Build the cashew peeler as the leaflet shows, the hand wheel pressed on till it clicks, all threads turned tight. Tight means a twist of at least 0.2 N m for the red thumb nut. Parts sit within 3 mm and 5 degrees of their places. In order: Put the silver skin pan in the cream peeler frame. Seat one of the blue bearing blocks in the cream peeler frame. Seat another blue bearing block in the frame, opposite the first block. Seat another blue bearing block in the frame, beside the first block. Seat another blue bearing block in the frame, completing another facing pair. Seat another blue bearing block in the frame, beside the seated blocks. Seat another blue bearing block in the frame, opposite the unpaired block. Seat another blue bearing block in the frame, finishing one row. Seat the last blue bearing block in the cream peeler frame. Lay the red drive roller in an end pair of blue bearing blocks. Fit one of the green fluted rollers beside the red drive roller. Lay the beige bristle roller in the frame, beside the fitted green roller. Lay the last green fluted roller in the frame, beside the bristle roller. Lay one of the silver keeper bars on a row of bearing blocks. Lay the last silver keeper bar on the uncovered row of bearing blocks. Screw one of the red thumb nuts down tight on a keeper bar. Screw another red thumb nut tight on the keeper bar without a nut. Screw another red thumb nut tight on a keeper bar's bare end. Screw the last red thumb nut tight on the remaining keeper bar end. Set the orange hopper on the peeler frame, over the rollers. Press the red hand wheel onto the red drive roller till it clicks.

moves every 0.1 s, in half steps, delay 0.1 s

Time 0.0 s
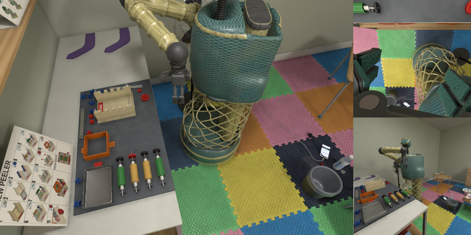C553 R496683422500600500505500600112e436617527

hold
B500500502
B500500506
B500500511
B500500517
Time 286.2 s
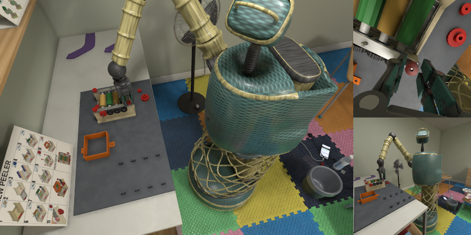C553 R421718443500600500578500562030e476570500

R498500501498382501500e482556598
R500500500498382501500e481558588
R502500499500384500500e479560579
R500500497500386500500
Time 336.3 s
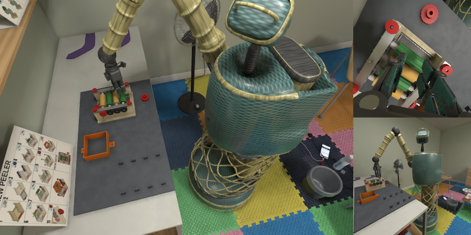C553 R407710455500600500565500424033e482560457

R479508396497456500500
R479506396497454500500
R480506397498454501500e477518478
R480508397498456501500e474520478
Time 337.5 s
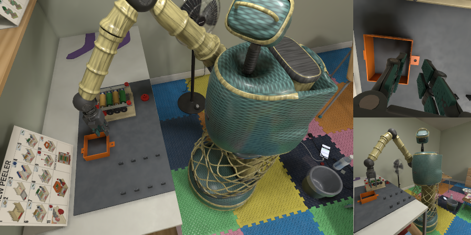C553 R395721392500600501600500510033e465576437

R499542493497484500500
R500522500498492501500
R500506500
hold
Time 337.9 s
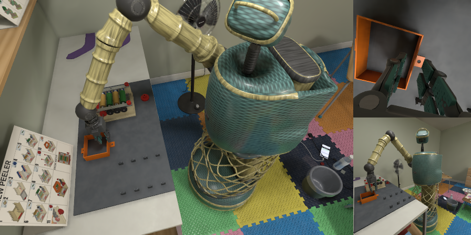C553 R394730390501600500597499523033e459582435

hold
hold
hold
R506518498500500500489
R509538498500498500500
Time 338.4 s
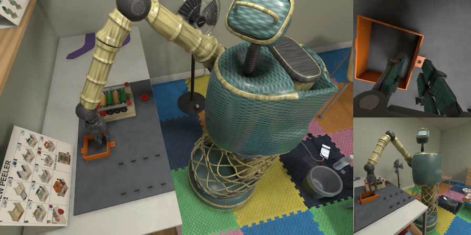C553 R394730389500600500597500523033e459582435

R506544498e481522490
R502538499e482522491
R500522500e491512495
Re497504500
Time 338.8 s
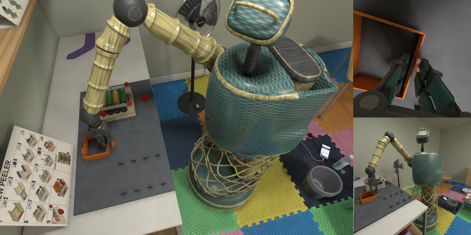C553 R395738389500600500597500524022e456586433

hold
hold
R500498500500500500478
hold
hold
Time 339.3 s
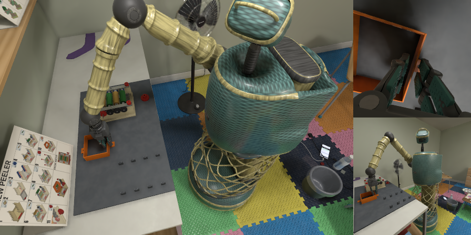C553 R395739389500600500597500524022e455586433

hold
hold
hold
hold
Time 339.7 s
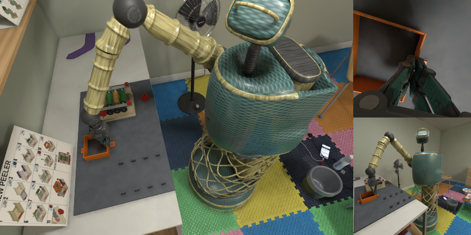C553 R395739389500600500597500524002e455586433

hold
R501488502500498500500
R501464502500494500500
R501436507500482500500
